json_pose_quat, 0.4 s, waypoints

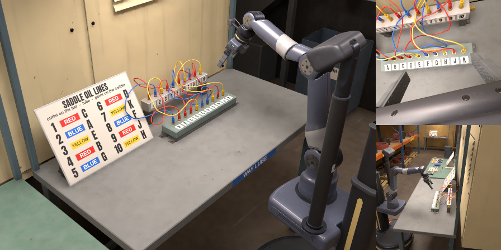R 597 37 1143, 46 19 -87, 36 -93 -1, 110. Base. Camera -729 1206 1937, 68 -49 -54, -59 -81 0
{"arm": {"position": [0.597, 0.037, 1.143], "rotation": [0.052, -0.950, -0.176, -0.254], "gripper": 0.110}, "base": [0.000, 0.000, 0.000]}

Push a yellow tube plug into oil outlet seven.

{"done": true}
